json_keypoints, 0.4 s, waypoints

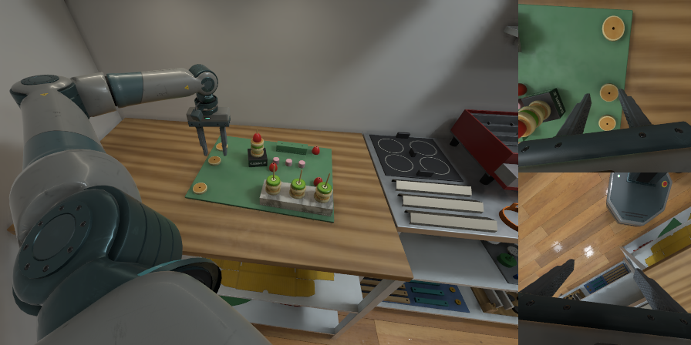R 463 -240 239, 0 0 -100, 0 100 0, 128. L 429 638 66, 0 -1 -100, -73 69 0, 59. Base. Head 47 44. Camera 110 62 579, 49 53 -70, 73 -68 0
{"right": {"points": [462.9, -240.1, 358.7, 462.7, -314.2, 238.7, 462.6, -166.2, 238.6]}, "left": {"points": [428.7, 638.7, 185.8, 400.2, 665.1, 65.6, 457.3, 610.9, 65.9]}, "base": [0.0, 0.0, 0.000], "head": [0.820, 0.768]}

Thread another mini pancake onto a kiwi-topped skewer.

{"right": {"points": [462.9, -240.6, 358.5, 462.8, -314.7, 238.5, 462.8, -166.7, 238.5]}, "left": {"points": [425.2, 649.0, 142.7, 396.7, 676.3, 22.8, 453.9, 622.2, 22.7]}, "head": [0.819, 0.768]}
